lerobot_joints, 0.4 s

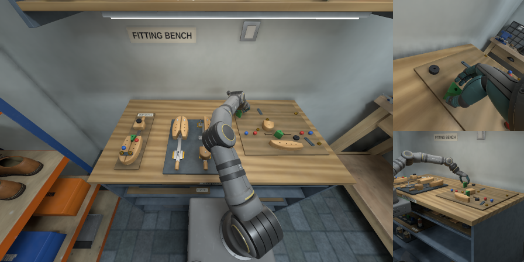R joints -28 65 -63 67 35 40 62, 675 -117 52, 33 10 -94, 29 -96 0, 38, tips 13 14 104, 18 65 106, 3 65 105. Torso joints 474. Base. Head 0 49. Camera 18 159 623, 65 0 -76, 0 -100 0
{"j1.pos": -27.8, "j2.pos": 64.8, "j3.pos": -62.7, "j4.pos": 66.8, "j5.pos": 35.2, "j6.pos": 40.0, "j7.pos": 62.4, "grip.pos": 48, "thumb_x.pos": 12.6, "thumb_y.pos": 14.0, "thumb_z.pos": 104.4, "index_x.pos": 17.9, "index_y.pos": 64.8, "index_z.pos": 105.6, "middle_x.pos": 3.0, "middle_y.pos": 65.3, "middle_z.pos": 105.1, "t1.pos": 474.1, "forward.pos": 0.0, "left.pos": 0.0, "turn_left.pos": 0.0, "pan.pos": 0.1, "tilt.pos": 49.4}

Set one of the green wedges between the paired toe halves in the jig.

{"j1.pos": -27.8, "j2.pos": 65.1, "j3.pos": -62.6, "j4.pos": 66.9, "j5.pos": 35.2, "j6.pos": 39.8, "j7.pos": 62.5, "grip.pos": 39, "thumb_x.pos": 12.6, "thumb_y.pos": 18.0, "thumb_z.pos": 104.5, "index_x.pos": 17.9, "index_y.pos": 60.3, "index_z.pos": 105.6, "middle_x.pos": 3.0, "middle_y.pos": 61.3, "middle_z.pos": 105.1, "t1.pos": 474.1, "forward.pos": 0.0, "left.pos": 0.0, "turn_left.pos": 0.0, "pan.pos": 0.0, "tilt.pos": 49.4}
